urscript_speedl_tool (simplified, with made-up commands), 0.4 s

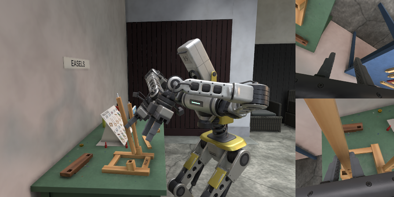R -101 270 953, -72 69 7, 7 -3 100, 23. L -5 233 685, -49 87 -9, 27 5 -96, 44. Base. Camera 1198, 0 14 99, 100 1 0

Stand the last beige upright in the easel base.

right: speedl(in_tool([-0.011, -0.057, 0.034, -0.02, 0.14, 0.11]), a=5)
right: rq_move(255)
left: speedl(in_tool([0.000, 0.000, 0.000, 0.00, 0.00, 0.00]), a=5)
left: rq_move(152)
set_base([0.000, 0.000, 0.000])
